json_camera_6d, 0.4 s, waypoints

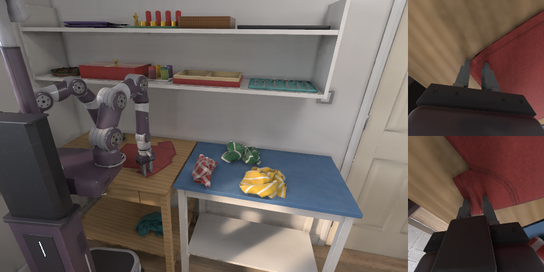R -321 204 1270, -1 91 42, 65 -32 69, 30. L -571 156 1366, -1 91 42, 80 -24 55, 28. Base. Camera 1537, 1 -91 -42
{"right": {"position": [-0.321, 0.204, 1.270], "rotation": [-0.761, -0.282, 0.584, 0.648, -0.315, 0.693], "gripper": 0.030}, "left": {"position": [-0.571, 0.156, 1.366], "rotation": [-0.602, -0.340, 0.723, 0.798, -0.242, 0.552], "gripper": 0.028}, "base": [0.000, 0.000, 0.000]}

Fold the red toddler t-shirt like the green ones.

{"right": {"position": [-0.317, 0.203, 1.275], "rotation": [-0.761, -0.279, 0.586, 0.649, -0.321, 0.690], "gripper": 0.021}, "left": {"position": [-0.567, 0.158, 1.369], "rotation": [-0.598, -0.341, 0.725, 0.801, -0.240, 0.548], "gripper": 0.019}, "base": [0.000, 0.000, 0.000]}
